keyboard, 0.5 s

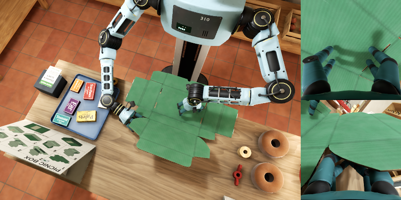R -70 1040 235, 79 22 -57, -31 -66 -69, 0, tips 18 -4 131, 19 7 131, -19 2 129, -19 -10 130. L 166 1068 340, 0 100 0, 98 0 19, 82, tips 19 49 131, 19 -49 131, -19 -49 131, -19 48 131. Base. Camera 1960, -3 94 35, 100 3 0

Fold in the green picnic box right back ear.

R> a37 f5 w17 L> d2 f14 s15 e23 x1
